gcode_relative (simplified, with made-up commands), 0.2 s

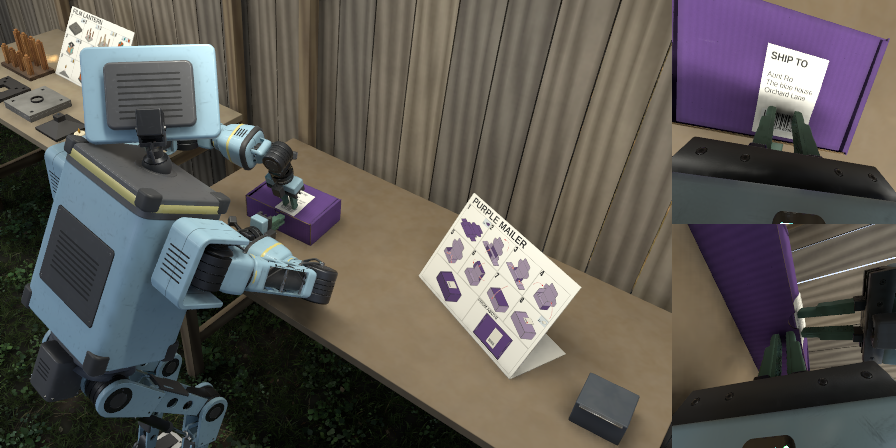R 519 7 64, 98 17 -14, 14 1 99, 8. L 572 16 97, 27 5 -96, 17 -99 0, 24. Base. Camera -543 -1180 1324, 58 52 -62, 69 -72 4

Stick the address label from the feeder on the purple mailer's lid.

T1 G91 G1 X-0.6 Y-0.4 Z0.7 A0.0 B0.0 C0.0 S9.2
T2 G91 G1 X-0.4 Y-0.2 Z10.9 A0.0 B0.0 C0.0 S23.8
